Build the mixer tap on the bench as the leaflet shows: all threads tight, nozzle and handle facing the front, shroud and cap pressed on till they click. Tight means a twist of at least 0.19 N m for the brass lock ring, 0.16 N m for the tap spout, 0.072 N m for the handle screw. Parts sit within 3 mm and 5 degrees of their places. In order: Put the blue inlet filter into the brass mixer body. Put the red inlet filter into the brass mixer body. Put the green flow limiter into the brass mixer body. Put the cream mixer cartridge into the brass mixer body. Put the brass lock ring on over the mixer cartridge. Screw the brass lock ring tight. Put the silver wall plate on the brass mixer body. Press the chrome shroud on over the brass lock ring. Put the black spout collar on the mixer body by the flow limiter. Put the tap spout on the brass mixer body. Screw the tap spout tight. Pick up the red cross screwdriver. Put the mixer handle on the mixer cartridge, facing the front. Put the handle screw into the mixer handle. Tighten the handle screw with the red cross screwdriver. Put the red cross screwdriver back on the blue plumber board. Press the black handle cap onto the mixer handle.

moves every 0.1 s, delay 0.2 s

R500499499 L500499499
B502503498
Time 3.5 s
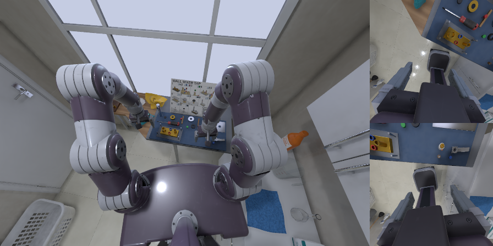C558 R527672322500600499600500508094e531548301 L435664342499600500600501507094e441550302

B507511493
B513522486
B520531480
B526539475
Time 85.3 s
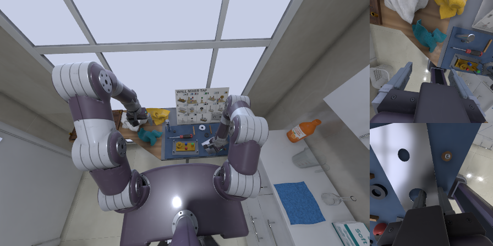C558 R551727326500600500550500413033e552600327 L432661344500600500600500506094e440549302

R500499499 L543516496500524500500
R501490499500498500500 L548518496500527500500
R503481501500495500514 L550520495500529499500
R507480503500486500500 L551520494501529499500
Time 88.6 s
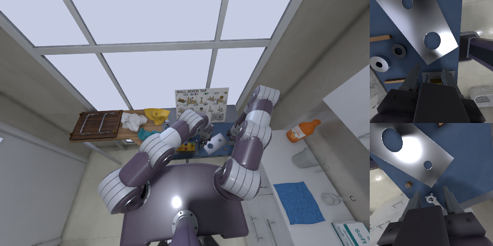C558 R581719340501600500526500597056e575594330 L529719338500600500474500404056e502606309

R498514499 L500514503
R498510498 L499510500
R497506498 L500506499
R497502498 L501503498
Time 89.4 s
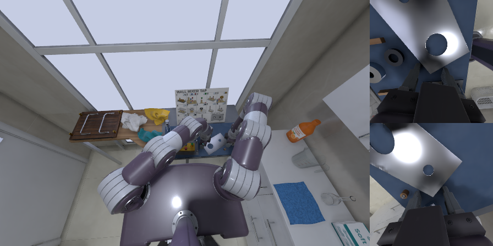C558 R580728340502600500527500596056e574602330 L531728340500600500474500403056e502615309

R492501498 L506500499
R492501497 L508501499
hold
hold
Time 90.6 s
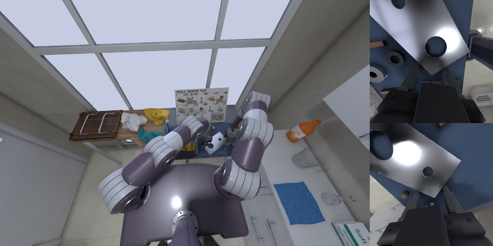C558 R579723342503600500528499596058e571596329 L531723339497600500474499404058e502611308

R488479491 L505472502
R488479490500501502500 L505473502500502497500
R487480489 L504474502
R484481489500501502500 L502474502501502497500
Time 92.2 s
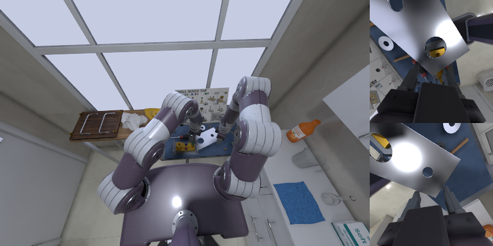C558 R557698335504600500546498589059e552572320 L510698340496600499454497411059e491581311

hold
R485501492501500503500 L505495503502500496500
R480502491501501503500 L500495503502501496500
R475502489500502502500 L495496503501502495500
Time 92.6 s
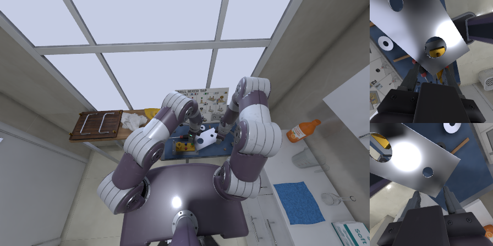C558 R556698334504600500547498588059e551572319 L509698339496600499453497412059e490581310

R470502487500504503500 L490496503501504495500
R463502487501505503500 L485496504501505496500
R459502485501506503500 L482496504501506497500
R456502484502506504500 L480496503501506496500
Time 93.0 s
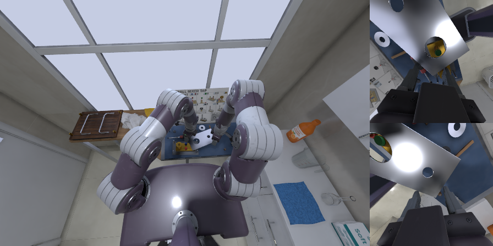C558 R547698331505600499554498584060e543573315 L500698340497600499447497416060e485579312

R455502486502505504500 L480496503502506496500
R455503485501505504500 L480497503501506497500
R455504485501505505506 L482498502500506496500
R458504488502504505500 L484500503501505496500
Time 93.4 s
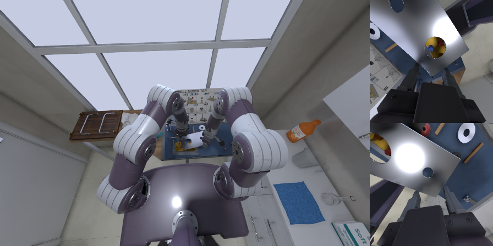C558 R533699326506600499565497576060e532574308 L487698341496600499436497423060e478577315

R461506490502503505500 L488502502501503496500
R467508492501501506500 L493505501501501496500
R473510496501499506500 L498508502502499497500
R480511499 L504509502
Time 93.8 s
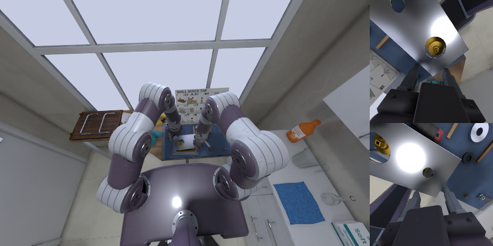C558 R522702322507600498572496570059e524577306 L478700341497600499428497431060e472577318

R485511500 L509509501501497496500
R488506501 L511505501
L510500500501496496507
L510498500
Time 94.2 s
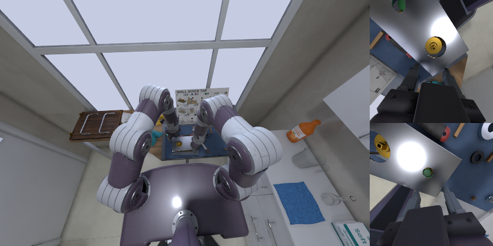C558 R520706320506600498574497568059e522581306 L476704341496600499426497432059e471581319

hold
hold
hold
hold
hold
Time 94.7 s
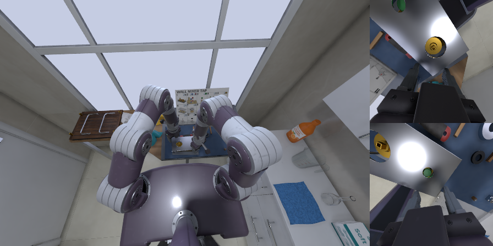C558 R520706320506600498574497568059e522581306 L476704341496600499426497432060e471581319

R488498502503497505500 L510499501501497496500
R488498502503499504500 L510500503501498496500
R489498501503499504500 L510500503501499496500
R489498501502499505500 L509500502501500496500
R489498501502499504500 L509500503501500496500
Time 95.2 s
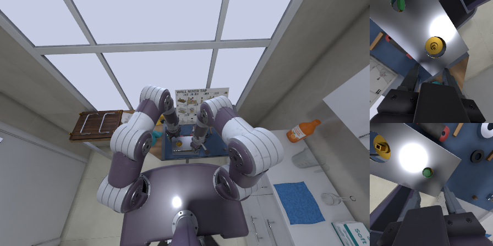C558 R520706320506600498576497565059e522581305 L476705342497600500424497435059e471581320

R489498501503499504500 L509500503500499496500
R489498502502498504500 L509499501500498497500
R490498503502497504500
R490498503
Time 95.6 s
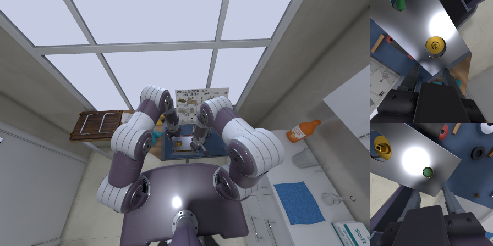C558 R519706319505600498578497562059e522581305 L477705343497600500422498438059e471582320

hold
hold
R489498503 L507499498
L506501498500497497500
R490501503 L506502498
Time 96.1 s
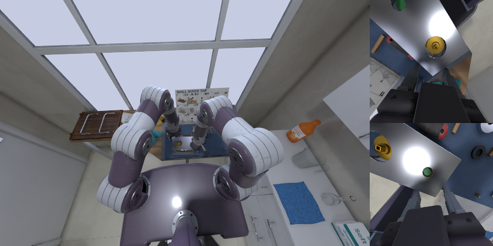C558 R519706319505600498579497562059e522581305 L477705343497600500422498438059e471582320

R491504504 L507504498500497497507
R491505504 L507505498
R491505504 L507505498
R490505504 L507504499
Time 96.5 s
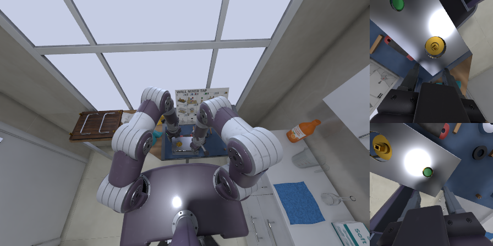C558 R519708319505600498578497562059e522582306 L477708343497600500422498438059e471584321

R490504504 L507504499
R491504504 L507505498
R491505504 L507505498
R491505504 L507505499
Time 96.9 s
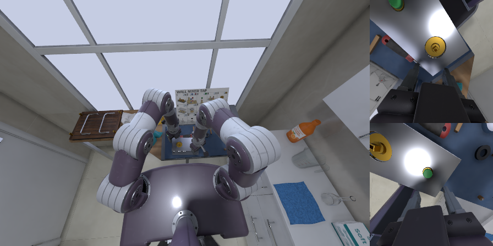C558 R519711319505600498578497562059e522585306 L477711343497600500422498438059e472587322

R491505504 L507505499
R491505504 L507505499
R491504504 L507504499
hold
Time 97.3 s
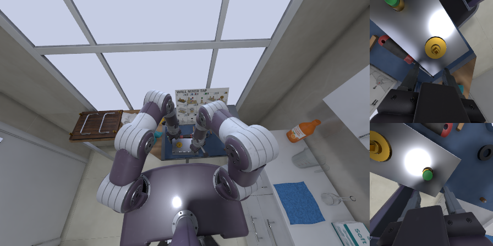C558 R519714319505600498578497562059e522588306 L477714343497600500422498438059e472590322

R491500504
hold
L507500499
R491500503502497504515 L506500499501497497514
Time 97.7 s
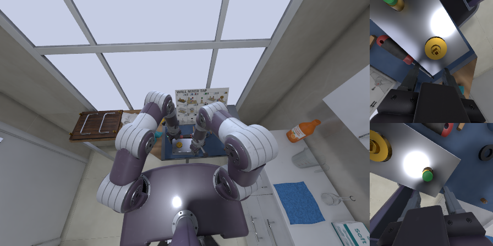C558 R519714319505600498578497562059e522589306 L477714343497600500422497438059e472590323

R493500501502497504505 L504500502501497497505
R501500493 L501499504
R501499495 L498498504
R501499494 L498498504
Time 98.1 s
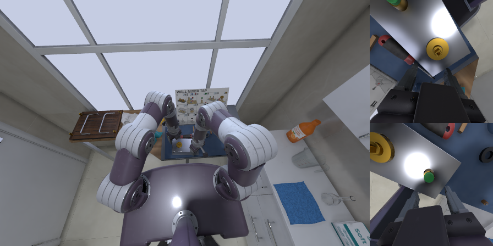C558 R518714319502600500577498563064e522588306 L477714344498600500423499437065e471591323

R501499495 L498498502
R501497498500500500500 L499497500
R501489500 L498489499500499500500
R502480504500502500509 L495479499500495500500
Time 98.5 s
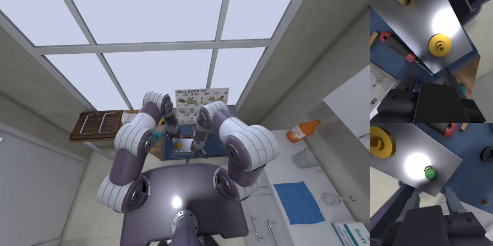C558 R519714318502600500577499564064e523587306 L476714345500600500423500436064e470590323

R505475521500507500500 L485468500500486500500
R510476538500513500500 L474460501500476500500
R513483549500517500500 L466457503499469500500
R514491555500518499500 L462458503499465500500
